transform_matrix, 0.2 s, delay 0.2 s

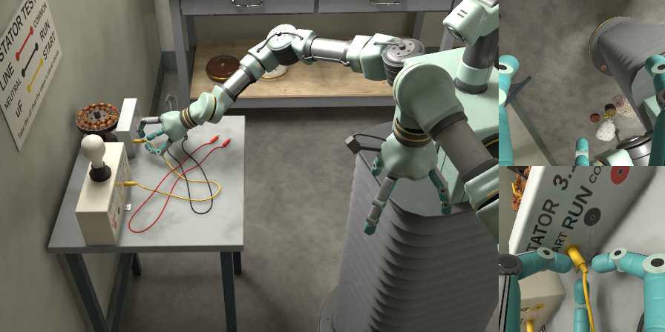R 686 -525 47, 83 -26 -50, -48 15 -86, 25, tips 0 -20 133, 17 10 133, -18 10 133. L 307 228 426, 0 0 -100, 0 -100 0, 142, tips 0 82 147, 71 -41 147, -71 -41 147. Base. Camera 737 810 1160, -20 -70 -69, -96 29 -2
right matrix: -0.298 -0.479 0.826 0.686 -0.955 0.151 -0.257 -0.525 -0.002 -0.865 -0.502 0.047; gripper: 0.025; thumb: 0.000 -0.020 0.133; index: 0.017 0.010 0.133; middle: -0.018 0.010 0.133
left matrix: 1.000 0.000 -0.002 0.307 0.000 -1.000 0.000 0.228 -0.002 0.000 -1.000 0.426; gripper: 0.142; thumb: 0.000 0.082 0.147; index: 0.071 -0.041 0.147; middle: -0.071 -0.041 0.147
base: 0.000 0.000 0.000

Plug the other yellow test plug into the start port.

right matrix: -0.298 -0.515 0.804 0.677 -0.955 0.163 -0.249 -0.523 -0.003 -0.841 -0.540 0.057; gripper: 0.024; index: 0.018 0.010 0.133; middle: -0.016 0.009 0.133
